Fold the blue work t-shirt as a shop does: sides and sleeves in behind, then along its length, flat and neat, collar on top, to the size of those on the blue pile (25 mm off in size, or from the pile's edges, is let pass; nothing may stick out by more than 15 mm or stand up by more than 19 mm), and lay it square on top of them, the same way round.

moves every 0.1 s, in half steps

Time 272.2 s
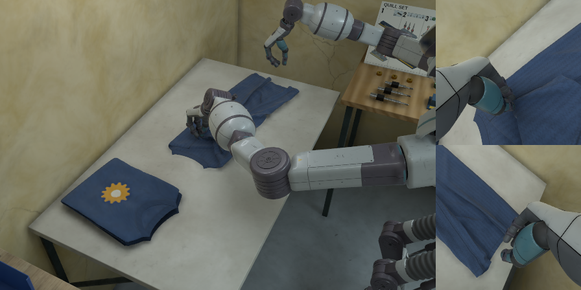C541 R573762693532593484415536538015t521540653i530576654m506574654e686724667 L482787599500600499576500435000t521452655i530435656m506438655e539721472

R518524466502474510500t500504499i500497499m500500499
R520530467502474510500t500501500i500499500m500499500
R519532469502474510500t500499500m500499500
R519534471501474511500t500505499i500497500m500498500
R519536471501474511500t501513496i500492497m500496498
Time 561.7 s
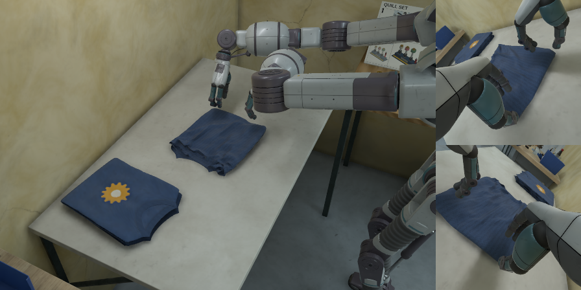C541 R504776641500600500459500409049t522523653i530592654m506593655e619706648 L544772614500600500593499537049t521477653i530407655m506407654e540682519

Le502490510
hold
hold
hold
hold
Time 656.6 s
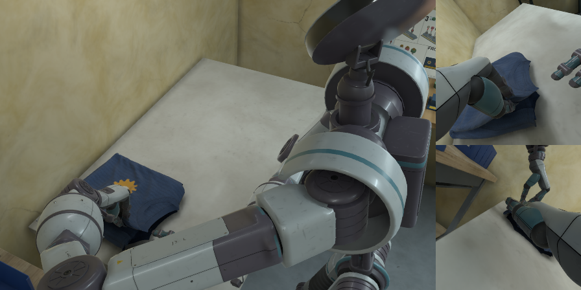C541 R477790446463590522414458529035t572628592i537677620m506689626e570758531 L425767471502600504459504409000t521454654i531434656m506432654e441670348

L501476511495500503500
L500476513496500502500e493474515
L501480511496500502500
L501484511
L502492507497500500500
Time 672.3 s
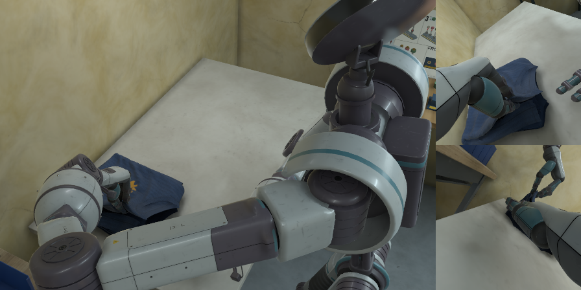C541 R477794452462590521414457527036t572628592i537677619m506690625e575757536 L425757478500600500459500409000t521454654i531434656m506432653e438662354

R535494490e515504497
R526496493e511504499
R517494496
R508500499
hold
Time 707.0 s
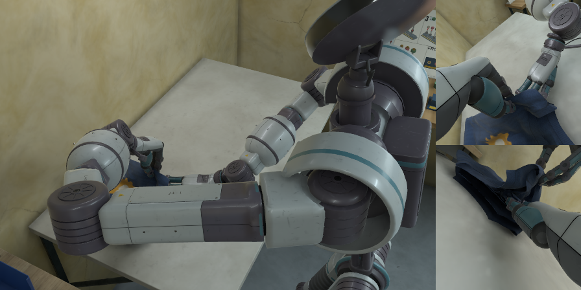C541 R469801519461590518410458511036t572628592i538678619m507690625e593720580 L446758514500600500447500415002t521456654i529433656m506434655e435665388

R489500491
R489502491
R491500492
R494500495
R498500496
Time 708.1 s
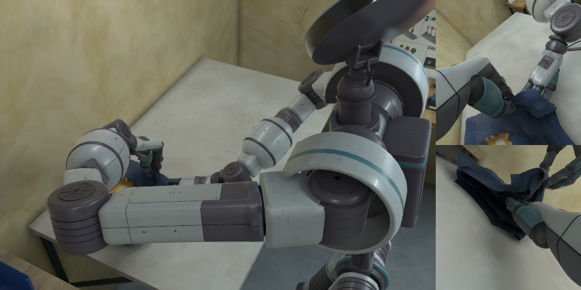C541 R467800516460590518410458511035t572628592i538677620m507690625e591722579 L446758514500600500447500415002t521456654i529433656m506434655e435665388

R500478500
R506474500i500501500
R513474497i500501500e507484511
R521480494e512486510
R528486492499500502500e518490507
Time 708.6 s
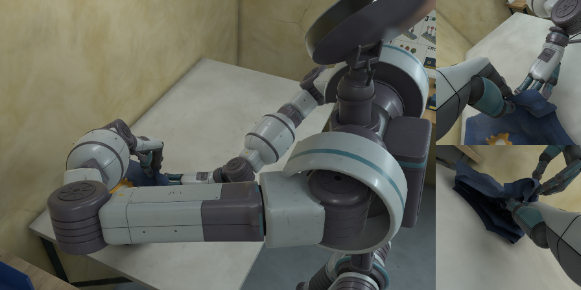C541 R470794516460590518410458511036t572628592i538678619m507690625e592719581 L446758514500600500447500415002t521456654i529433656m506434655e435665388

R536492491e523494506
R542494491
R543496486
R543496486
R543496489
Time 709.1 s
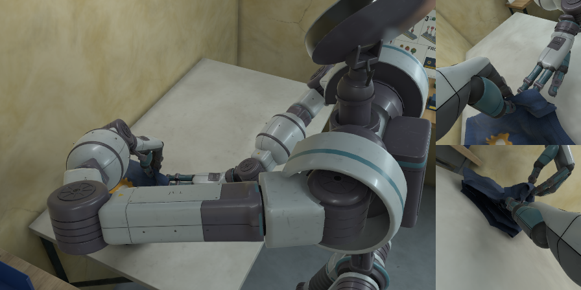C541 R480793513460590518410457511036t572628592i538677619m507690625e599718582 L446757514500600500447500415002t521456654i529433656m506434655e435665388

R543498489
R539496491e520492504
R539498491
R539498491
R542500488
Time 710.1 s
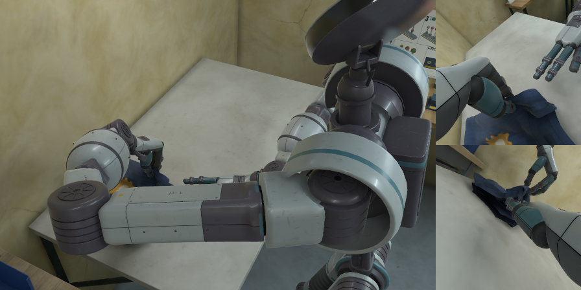C541 R501791508460590517410457511036t572628592i538677619m507690625e612715583 L446758514500600500447500415002t521456654i529433656m506434655e435665388

R535498493
R531502494
R522500495
R517500496
hold
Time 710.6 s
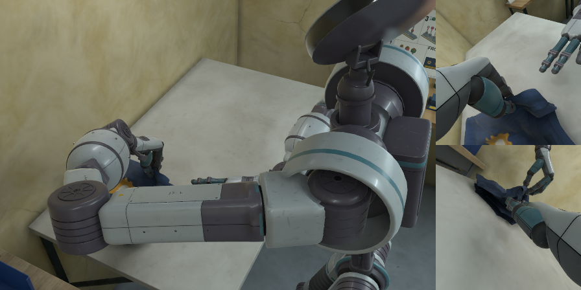C541 R507791507460590517410458511036t572628592i538677619m507690625e616714583 L446758514500600500447500415002t521456654i529433656m506434655e435665388

hold
hold
L502504501
L505506504
L506512505
L508514506
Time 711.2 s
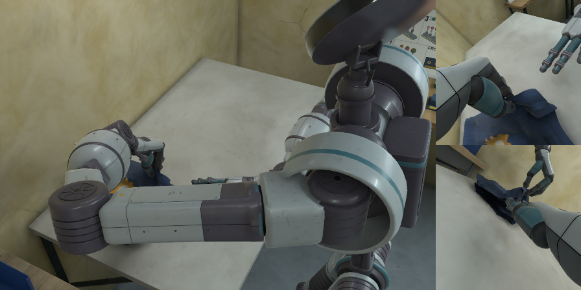C541 R507791507460590518410458511036t572628592i538677619m507690625e616714583 L447759515500600500447500415002t521456654i529433656m506434655e435665389

L512520507
L514522509
L512524510502500501500
L512524510
L514524512e503510515
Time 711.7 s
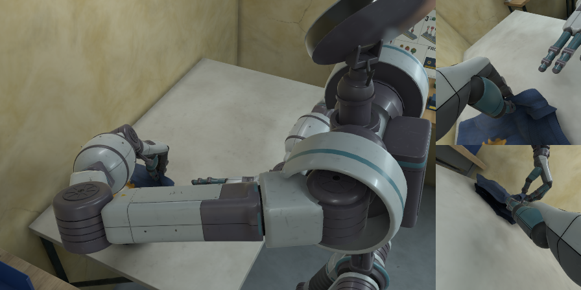C541 R507791507460590518410458511036t572628592i538677619m507690625e616714583 L450765517500600500447500415002t521456654i529433656m506434655e435669391

L515524510e503510515
L512524510501500498500e503512513
L512526510
L512524510
L514522512503500500500
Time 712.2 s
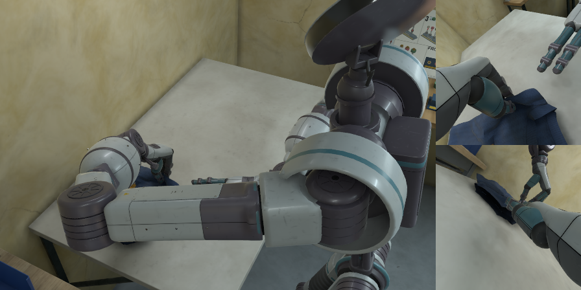C541 R507791507460590518410458511036t572628592i538677619m507690625e616714583 L453771520501600501447501415002t521456654i529433656m506434655e436672395

L514524512504500498500
L511524512504500498500
L509520511504500498500
L509516511504500498500
L508514506
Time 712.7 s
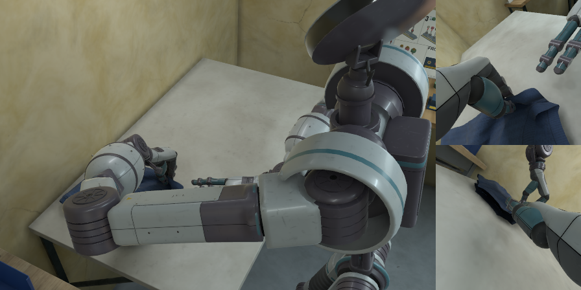C541 R507791507460590518410458511036t572628592i538677619m507690625e616714583 L456776523502600504447505415002t521456654i529433656m506434655e437678396

L506508505
L503506503
hold
hold
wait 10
L498502496501500498500
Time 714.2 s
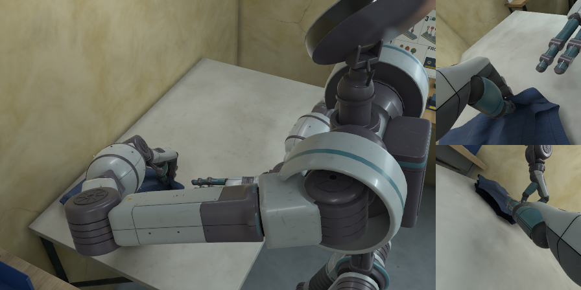C541 R507791507460590518410458511036t572628592i538677619m507690625e616714583 L457777523502600504447505415002t521456654i529433656m506434655e437679397

L495506493
L495508491503500497500
L494506492e501506490
hold
hold
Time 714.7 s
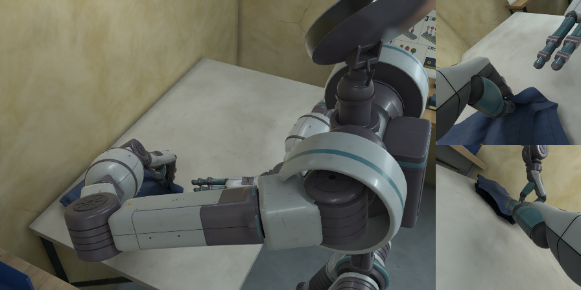C541 R507791507460590518410458511036t572628592i538677619m507690625e616714583 L456778521504600506447507415002t521456654i529433656m506434655e437681395

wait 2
Lt502477492m500507497
L502500501t502486495i501507497m500501498
Lt501503498i501488501m500489500
L502496504t500514499i500488498m500480500
L502492504t500517500i500481499m500481500
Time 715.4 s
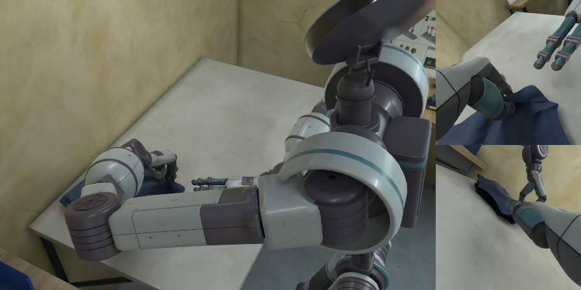C541 R507791507460590518410458511036t572628592i538677619m507690625e616714583 L456778522504600506447507415013t522458653i530426656m506424655e437681395

L503488505m500488500
L503484503t500506500i500492500m500497500
L503476503t500501500
L500468500
L498462499500498500500e494470492
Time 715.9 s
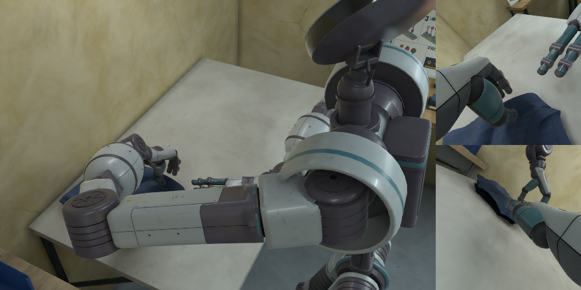C541 R507791507460590518410458511036t572628592i538677619m507690625e616714583 L457773523504600506447507415038t521471653i530413654m506413655e437678395

L490450484500490500500e489450475
L479440469499480502500
L470440454499474502500
L469450450497472500500
L467462449498474499500e497438448
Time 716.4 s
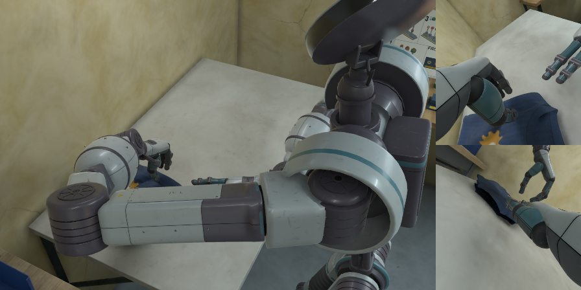C541 R507791507460590517410458511036t572628592i538677619m507690625e616714583 L451760515502600505462505408037t521471653i530413654m506413655e434663385

L463468451500474500500
L462474449500476500500
L463478445498476499500
L461478441498476499500e505458444
L458476441500474500500e507454445
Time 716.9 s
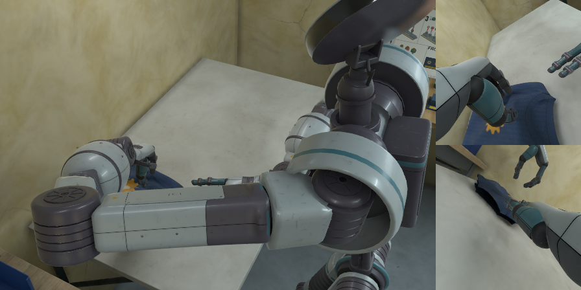C541 R507791507460590517410458511036t572628592i538677619m507690625e616714583 L442753501501600505483505402037t521471653i530413654m506413655e435650371

L456480440500476500500e509458445
L455484439500476500500
L453484437500476500500
L453488435500474500500
L451490430500476500500e519506427
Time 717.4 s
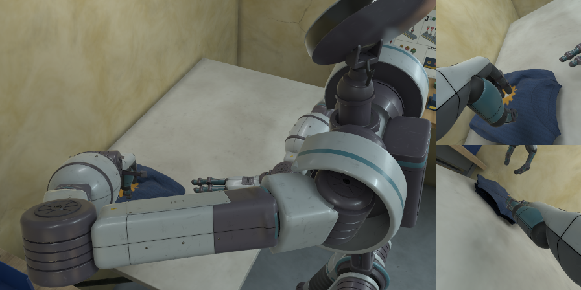C541 R507791507460590517410458511036t572628592i538677619m507690625e616714583 L431749488500600506502506400037t521471653i530413654m506413655e438643356

L449490431500476500500e522516424
L453494435498478499500e521516434
L460496445497482500500e517506449
L469498459499486502500e512502463
L478502471499490502500e509502476
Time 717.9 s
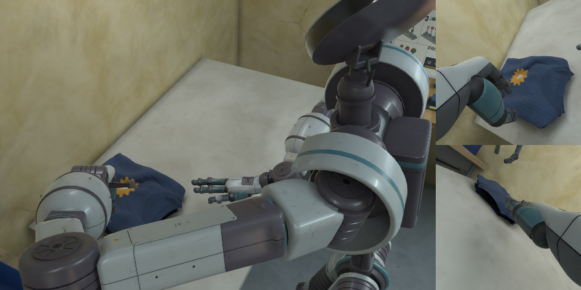C541 R507792506460590517410458511036t572628592i538677619m507690625e616714583 L419748471499600505522505403037t521471653i530413654m506413655e443646341

L489498485500494500500
L494498495
hold
hold
hold
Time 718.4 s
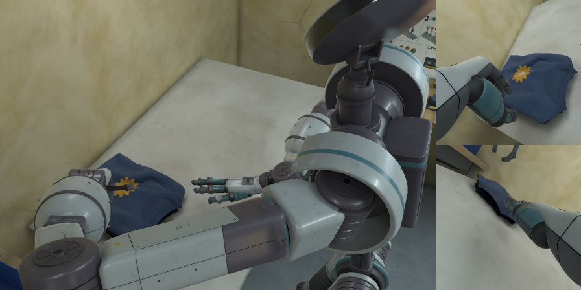C541 R507791507460590518410458511036t572628592i538677619m507690625e616714583 L418748469499600505524505403037t521471653i530413654m506413655e443646339

hold
R494496500
R485492503500502500500
R472486502500506500500
R462482505499508502500 L500500500
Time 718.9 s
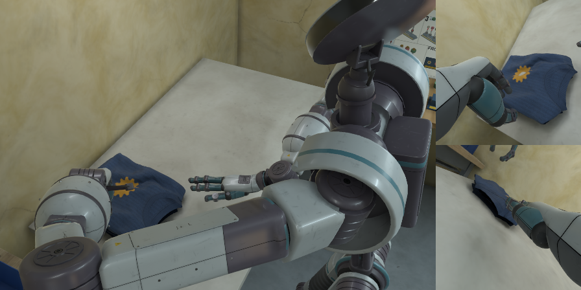C541 R503790507460590518410458514036t572628592i538677619m507690625e615715583 L418748469499600505524505403037t521471653i530413654m506413655e443646339

R452478507500508503500e463512498
R445478509500510503500
R443484512499510502500
R442490514499510502500
R442496519500508503500
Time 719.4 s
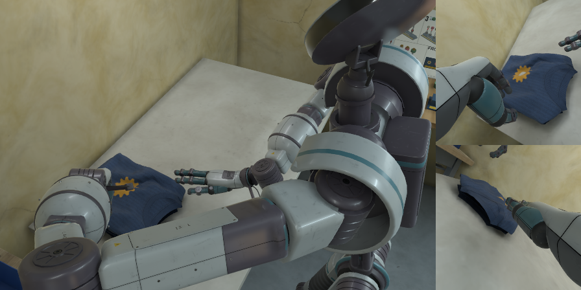C541 R489786510460589521413456521036t572628592i538677619m507690625e606718581 L418748469499600505524505403037t521471653i530413654m506413655e443646339

R439500519500508503500e460514492
R438502521500508503500e457510492
R435502521500508503500e457510492
R435502524500508503500e461512491
R438504524500508503500e462512489
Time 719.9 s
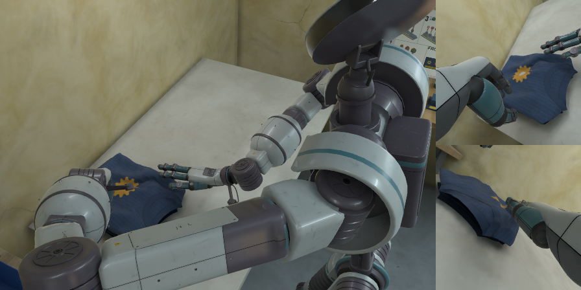C541 R474786516460589524415455527036t572628592i538677619m507690625e595722579 L418748469499600505524505403037t521471653i530413654m506413655e443646339

R439502522500508503500e464512490
R442500522499506504500e465510489
R449506520500506503500e469512490
R455510520500508503500e471512488
R458524519500508503500
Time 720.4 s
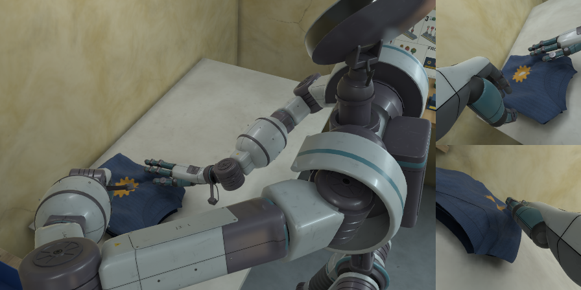C541 R460788521460588526418453533036t572628592i538677619m507690625e587724577 L418748469499600505524505403037t521471653i530413654m506413655e443646339

R463540516502506504500
R477550509502504504500
R489544504
R499534502e495512491
R502526501e495506493
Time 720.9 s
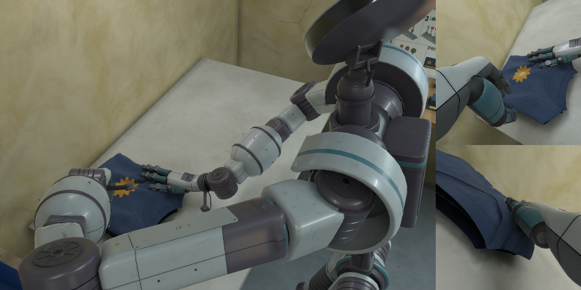C541 R456797523459587528420451535036t572628592i538677619m507690625e584729572 L418748469499600505524505403037t521471653i530413654m506413655e443646339

R501514498500500500500
hold
hold
hold
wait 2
Rt500500501
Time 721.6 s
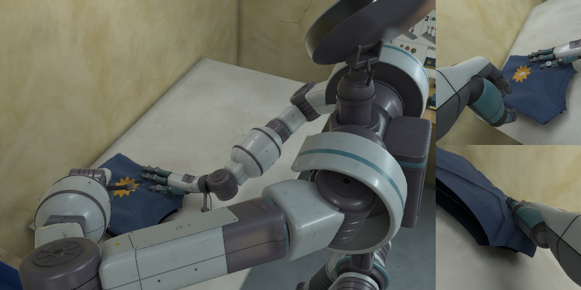C541 R456799523459587527420451535035t572628591i538677619m507690625e583730572 L418748469499600505524505403037t521471653i530413654m506413655e443646339

hold
hold
hold
R499504502t501499501
R499508502
R500510500t501499501
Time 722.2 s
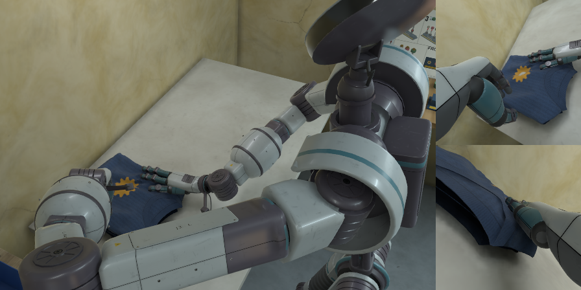C541 R456800523459587527420451535036t573628592i538677619m507690625e583730572 L418748469499600505524505403037t521471653i530413654m506413655e443646339

R500512500
R500512500
R500514500
R500512500
R500514500t500499501m500499501
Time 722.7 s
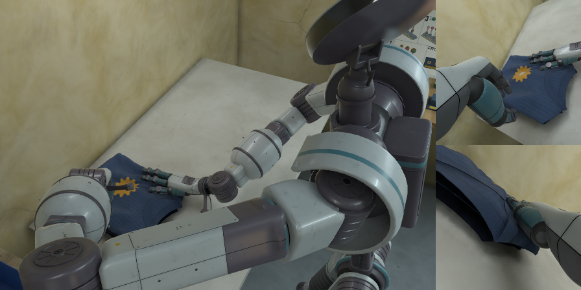C541 R456801523458587527420451535035t573628591i538678619m507690625e584731571 L418748469499600505524505403037t521471653i530413654m506413655e443646339

R500516500t500499502
R500520503
R500500503501500498500t501498503
R500498503i500499500
Rt501497504m499499501
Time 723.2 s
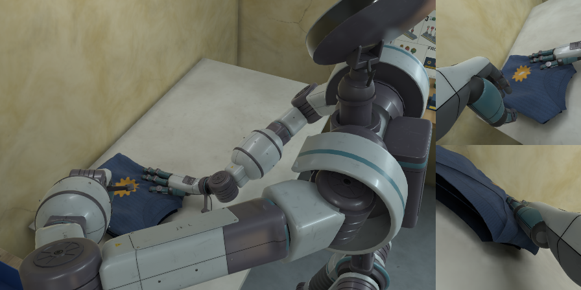C541 R456801523458587526421451536035t573629591i538678619m507690626e584731571 L418748469499600505524505403037t521471653i530413654m506413655e443646339

Rt500498503
hold
hold
hold
R502500501504500495500t500499501
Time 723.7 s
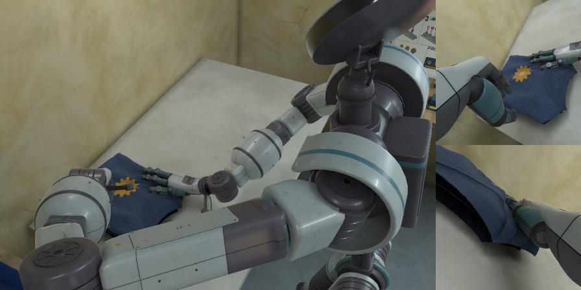C541 R456801523458587527421451535035t572628593i538677619m506689626e584731571 L418748469499600505524505403037t521471653i530413654m506413655e443646339

R502494501
R499484502504500495500
R499476502m501500500
R499466502503500497500t501500500 L500500500
R501462498501500496500i500501500e493482512
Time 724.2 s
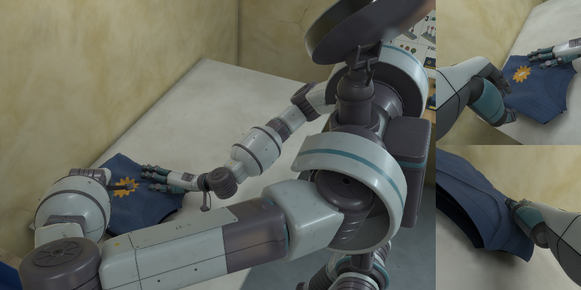C541 R456797524460587529419452534036t573627593i538677619m506689626e584730572 L418748469499600505524505403037t521471653i530413654m506413655e443646339

R504460495501500496500t500501499e493480512
R507462495e497482513
R511464493500500497500t499501499
R515464492498502496500
R515466492
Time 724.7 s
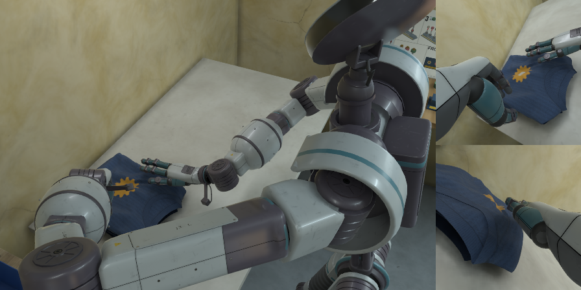C541 R458787522463588529418454535035t572628592i538678619m507689626e583726575 L418748469499600505524505403037t521471653i530413654m506413655e443646339

R515472489
R512482492
R508486494498500499500
R504492498
hold
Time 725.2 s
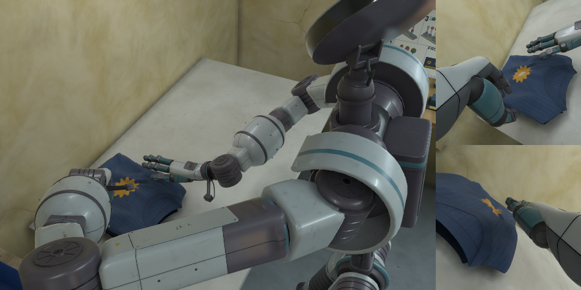C541 R461782520464589528418455535035t572628592i538678619m507689626e584725576 L418748469499600505524505403037t521471653i530413654m506413655e443646339

hold
hold
R508504494
R519506487
R530512480498500499500e511504499
R536516478e514504499
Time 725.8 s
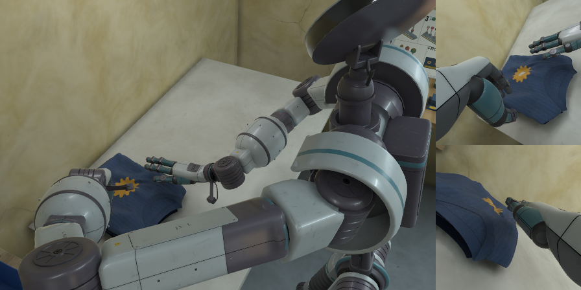C541 R464783518464589528418456536035t572628592i538678619m507689626e586726576 L418748469499600505524505403037t521471653i530413654m506413655e443646339

R540526474497500500500e519510495
R540534474497500500500
R532540480496500499500
R519540490
R509544495
